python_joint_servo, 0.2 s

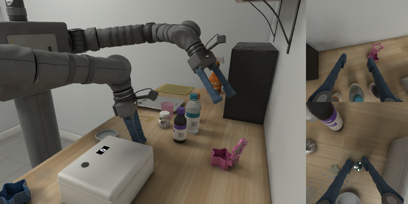R joints 92 13 -102 91 -123 81 29, 558 49 17, 23 13 -97, 49 -87 0, 33. L joints 98 43 -97 82 -121 61 16, 767 240 169, 65 -17 -74, -25 -97 0, 70. Camera 920 -419 385, -51 78 -35, 84 55 0
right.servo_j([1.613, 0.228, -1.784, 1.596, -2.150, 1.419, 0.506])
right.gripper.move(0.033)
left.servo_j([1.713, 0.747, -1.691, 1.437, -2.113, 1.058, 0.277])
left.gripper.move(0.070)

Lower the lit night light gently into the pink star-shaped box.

right.servo_j([1.615, 0.230, -1.784, 1.595, -2.149, 1.420, 0.503])
right.gripper.move(0.029)
left.servo_j([1.713, 0.747, -1.691, 1.436, -2.113, 1.057, 0.277])
